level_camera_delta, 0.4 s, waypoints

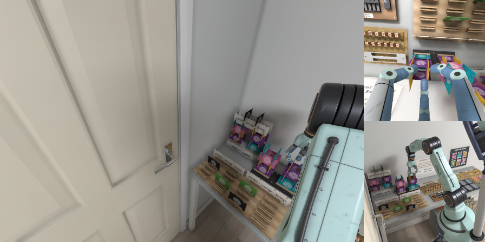R 522 519 463, 2 100 -1, -25 1 97, 31, tips 0 -24 147, 20 12 147, -20 12 147. Base. Camera 744, 0 55 84, 100 0 0

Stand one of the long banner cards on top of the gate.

R445534498503554500501t500500500i500500500m500500500
